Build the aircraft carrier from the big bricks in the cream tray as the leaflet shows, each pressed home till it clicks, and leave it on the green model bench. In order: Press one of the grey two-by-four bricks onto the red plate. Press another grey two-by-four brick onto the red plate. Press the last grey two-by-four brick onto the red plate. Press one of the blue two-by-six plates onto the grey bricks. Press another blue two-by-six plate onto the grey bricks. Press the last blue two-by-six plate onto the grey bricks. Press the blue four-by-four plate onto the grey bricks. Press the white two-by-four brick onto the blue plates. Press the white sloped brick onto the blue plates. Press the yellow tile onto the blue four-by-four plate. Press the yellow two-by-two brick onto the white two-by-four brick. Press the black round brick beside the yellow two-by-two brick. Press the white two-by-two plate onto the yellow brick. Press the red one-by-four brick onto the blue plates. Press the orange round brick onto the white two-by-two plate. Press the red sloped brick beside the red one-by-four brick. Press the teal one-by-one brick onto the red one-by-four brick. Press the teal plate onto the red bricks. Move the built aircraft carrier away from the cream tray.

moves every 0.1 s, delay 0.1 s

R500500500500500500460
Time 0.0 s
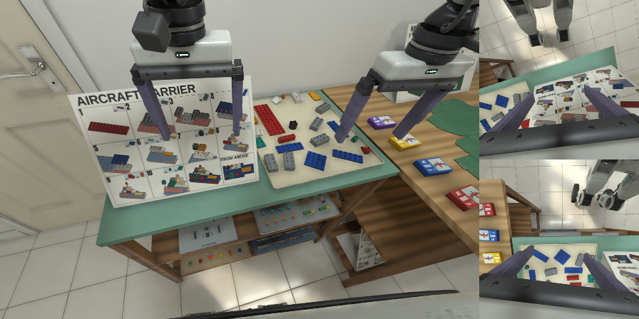C549 R573575331500600500401500490128e625518277 L482566323500600500401500490128e417496284

R504500496500501500460 L484500491
R509500490500502500460 L459500476
R516499481500505500500 L446499468
R523499473500509500460 L447499468e450503466
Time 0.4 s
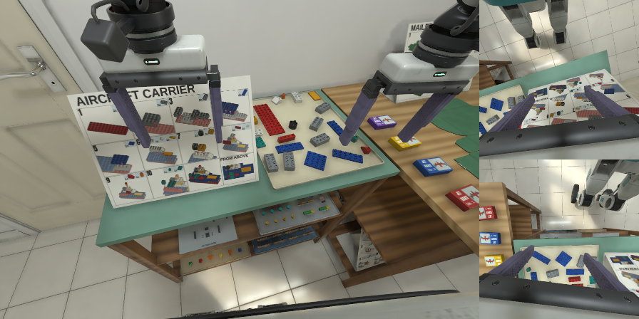C549 R576575328500600500400500492116e626519275 L470566316500600501401500490128e408496279

R530500467500513500471 L453500471e456505465
R533500464500515500500 L457500473e463509467
R533500463499514500500 L460500476e468511469
R532500464499514500500 L464500479e473512472
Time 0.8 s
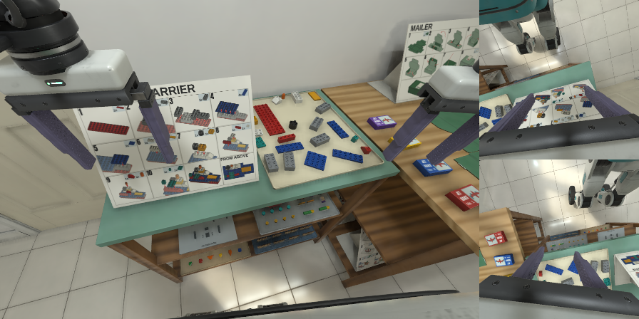C549 R590574313500600501401499512076e635525259 L450566304501600501401501490128e388499264

R528500469499512499500 L470500482e478511475
R523500474499510499500 L474500485e483510478
R518501480499507500500 L479500488
R513500486 L483500490
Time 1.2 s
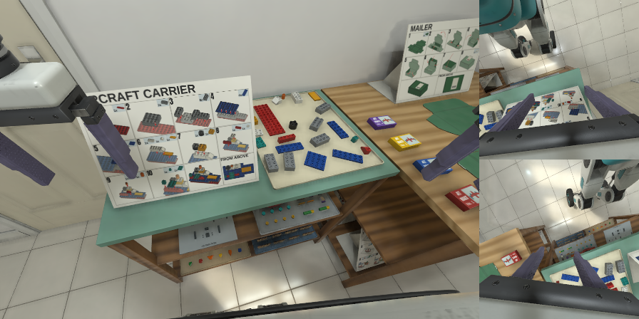C549 R601575301500600501404499529076e639535243 L437566296501600501401501490128e378504252

R508500492499501499500 L489500493
L493500496
L496500498
hold
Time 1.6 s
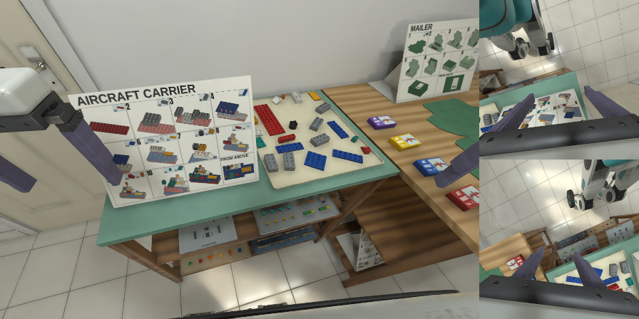C549 R604575298500600500405500530076e640538239 L433566293500600500401500490128e374507247

hold
hold
B500500498
B500500491
B500500483
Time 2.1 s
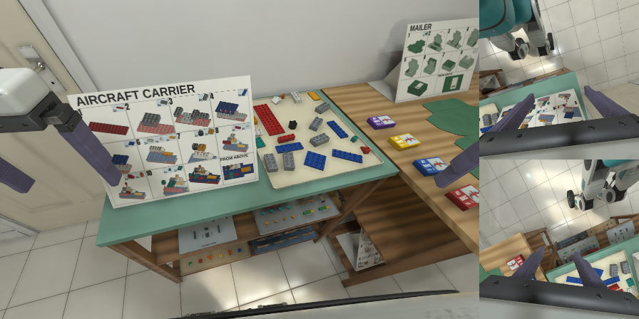C549 R604575298500600500405500530076e640537239 L433566293500600500401500490128e374507246

B500500474
L501500501 B500500466
R500500499 B500500458
R501500499 B500500451
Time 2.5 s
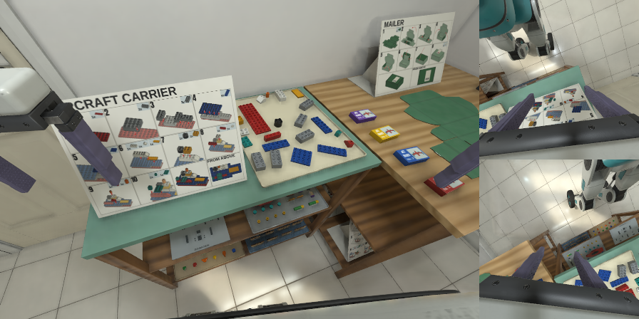C549 R604575298500600500405500530076e639537241 L433566293500600500401500490128e374507245

B500500445
B500500439
B500500433
B500500429
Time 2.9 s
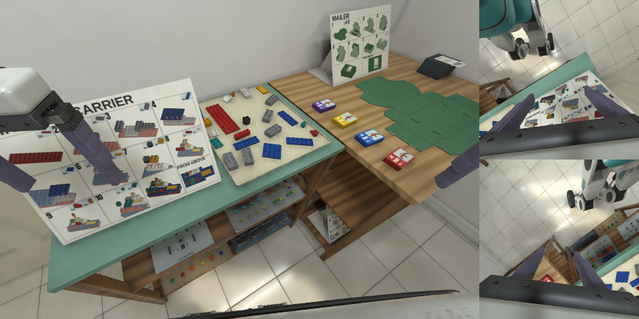C549 R604575297500600500405500530076e639538242 L433566293500600500401500490128e374507244

R500500499 B500500425
B500500422
B500500421
B500500420
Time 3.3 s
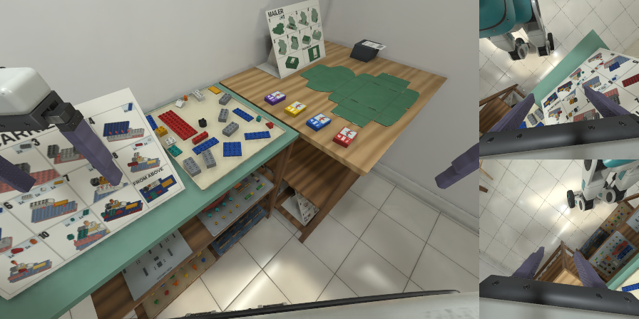C549 R604575297500600500405500530076e639538242 L433566293500600500401500490128e373507243

B500500420
B500500420
B500500422
B500500425
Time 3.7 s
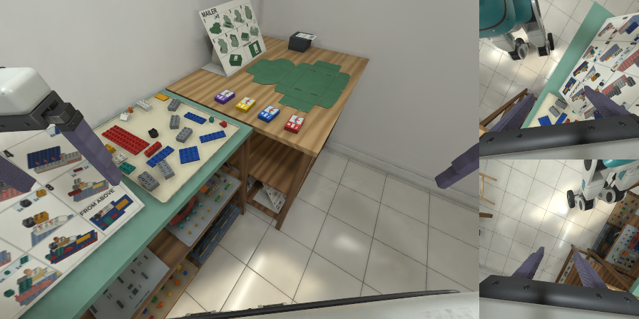C549 R604575297500600500405500530076e639538242 L433566293500600500401500490128e373507243

B500500429
B500500433
B500500438
B500500444
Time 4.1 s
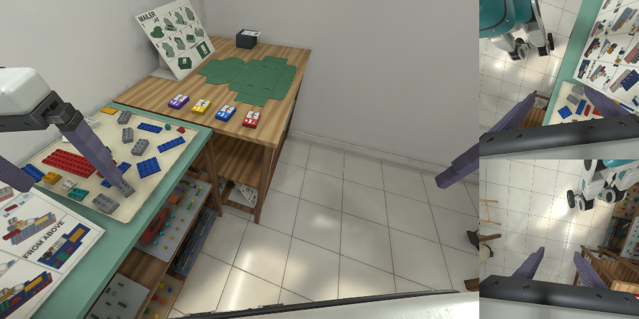C549 R604575297500600500405500530076e639538242 L433566293500600500401500490128e374507244

B500500451
R500500501 B500500458
B500500466
B500500474
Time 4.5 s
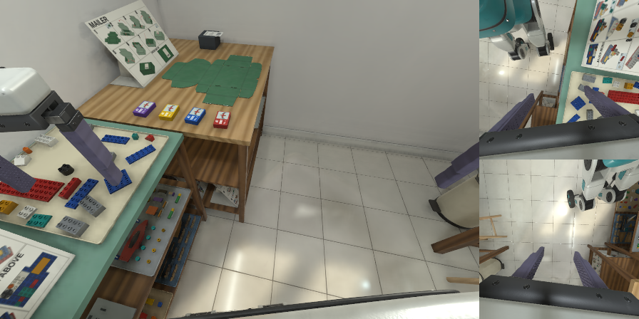C549 R604575298500600500405500530076e639538240 L433566293500600500401500490128e374507245

R499500500 B500500482
R499500501 L499500499 B500500491
B503500498
B512500500
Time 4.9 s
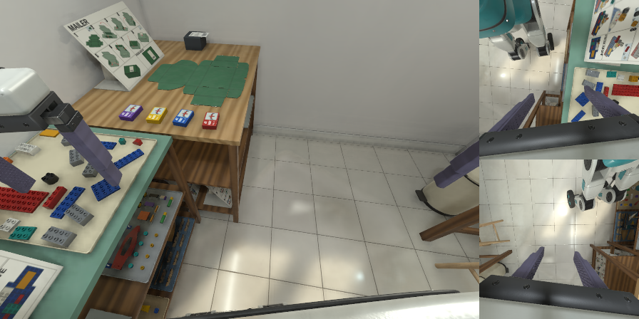C549 R604575298500600500405500530076e640537239 L433566293500600500401500490128e374507247

B524500500
B536500500
B546500501
B554500501
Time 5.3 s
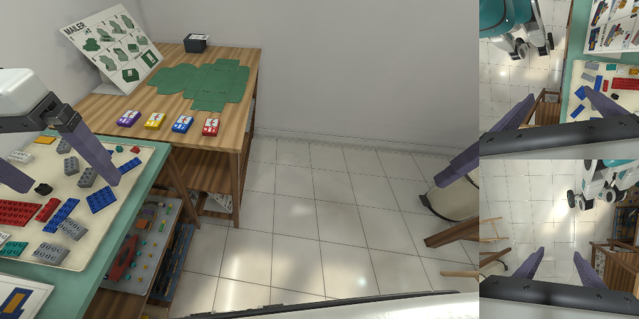C549 R604575298500600500405500530076e640537236 L433566293500600501401500490128e374508244

B560500501
B563500501
B562500501
B559500500
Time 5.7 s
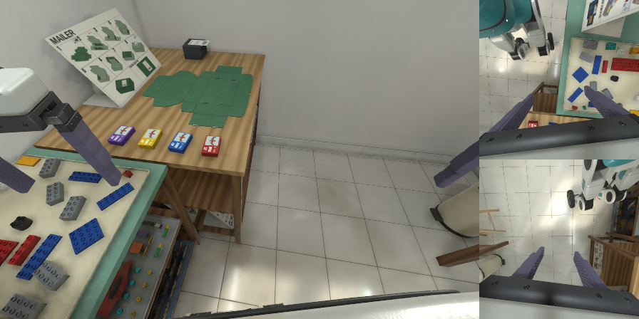C549 R604575298500600500405500530076e640537235 L433566293500600500401500490128e374507243

B553500500
R500500499 B546500501
B536500501
B525500500
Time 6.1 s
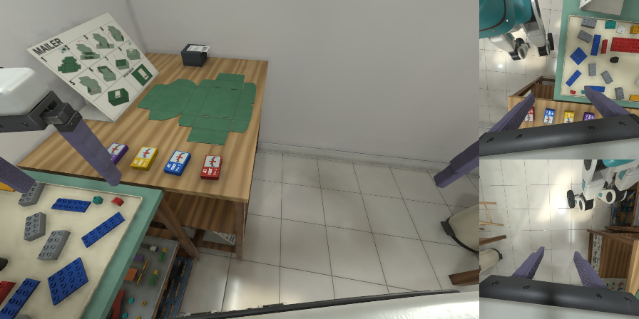C550 R604575298500600500405500530076e640537236 L433566293500600500401500490128e374507244

B512500500
B502500502
B499500506
B499500511
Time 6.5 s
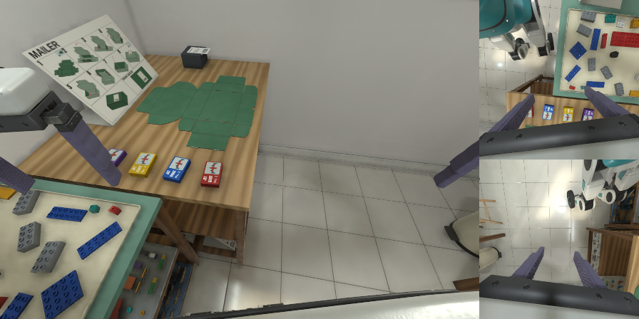C549 R604575298500600500405500530076e640537239 L433566293500600500401500490128e374507247

B500500517
B501500522
B501500528
R499500501 B500500533
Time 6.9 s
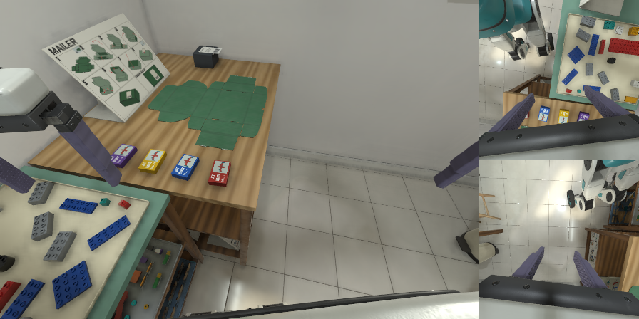C549 R604575298500600500405500530076e640537237 L433566293500600500401500490128e374508248

B500500538
L499500499 B500500543
B501500548
B500500553
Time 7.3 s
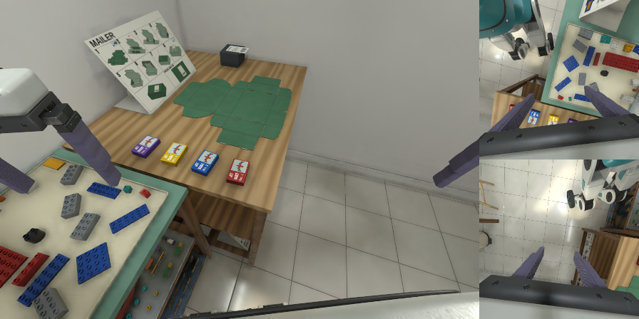C549 R604575298500600500405500530076e640537237 L432566293500600500401500490128e374508249

B500500557
B500500561
B500500565
R500500501 B500500568
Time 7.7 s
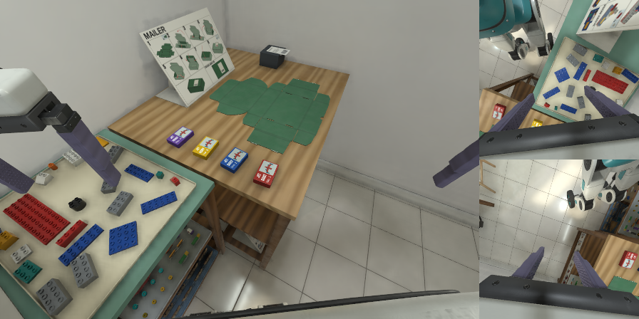C549 R604575298500600500405500530076e640537239 L432566293500600500401500490128e374508246

B500500571
B500500574
B500500577
B500500579
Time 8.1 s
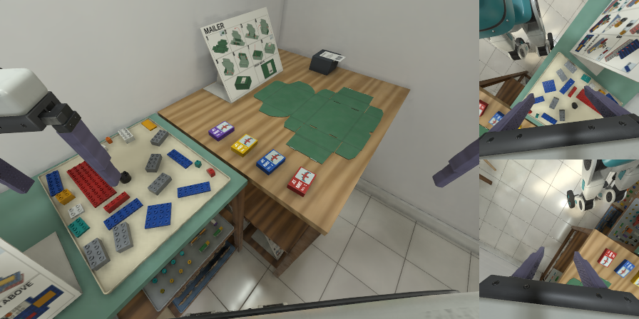C549 R604575298500600500405500530076e640537235 L432566293500600500401500490128e375508250

R499500500 B500500581
B500500582
B500500583
B500500584
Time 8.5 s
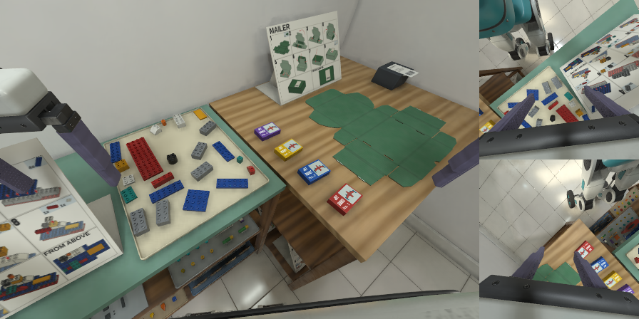C549 R604575298500600500405500530076e640537235 L432566293500600500401500490128e375508250

B500500584
B500500584
B500500583
B500500583
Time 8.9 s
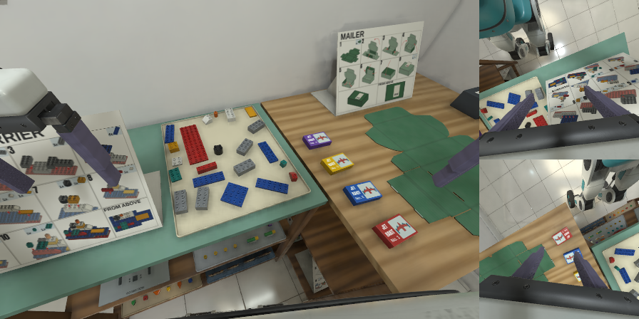C549 R604575298500600500405500530076e640537235 L432566293500600500401500490128e375508250

B500500581
B500500580
B500500578
B500500576
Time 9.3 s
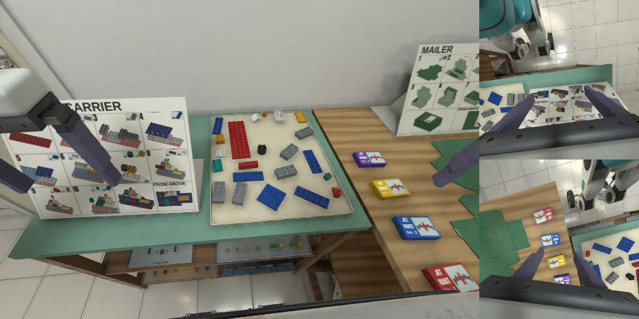C549 R604575298500600500405500530076e640537235 L432566293500600500401500490128e375508250

B500500573
B500500570
B500500566
B500500563
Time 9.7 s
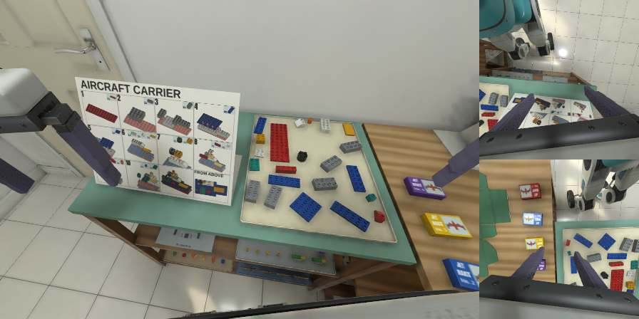C549 R604575298500600500405500530076e640537236 L432566293500600500401500490128e375508250

B500500559
B500500555
R501500499 B500500551
B500500546
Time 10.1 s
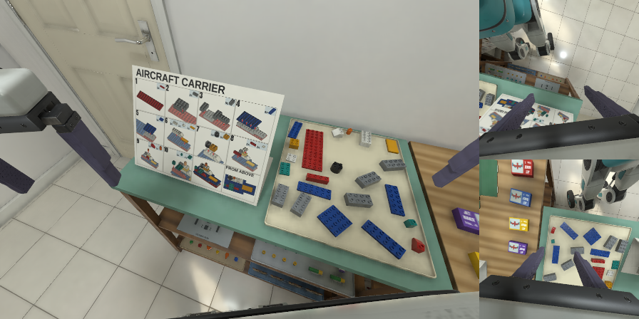C549 R604575298500600500405500530076e640537237 L432566293500600500401500490128e375508249

B500500541
B500500536
B500500531
B500500525
